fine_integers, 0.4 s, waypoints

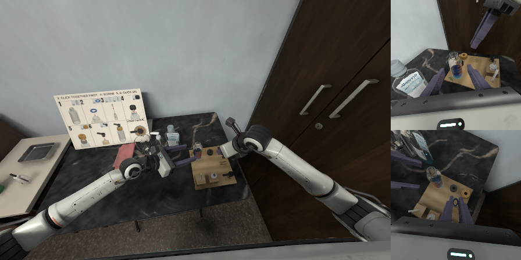R 479 -150 826, 42 18 -89, 40 -92 0, 16. L 487 5 813, 47 -77 -44, -85 -52 0, 72. Base. Head -4 48. Camera 149 -5 1348, 67 -4 -74, -7 -100 0
47887,-15044,82568,-29012,-6093,-7057,1637,48722,472,81263,20049,-11204,12563,7173,0,0,0,-663,8355

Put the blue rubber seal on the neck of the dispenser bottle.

49118,-11522,88262,-27159,-10303,-6549,1512,48725,478,81262,20066,-11215,12536,7173,-3,-2,-1,-657,8341
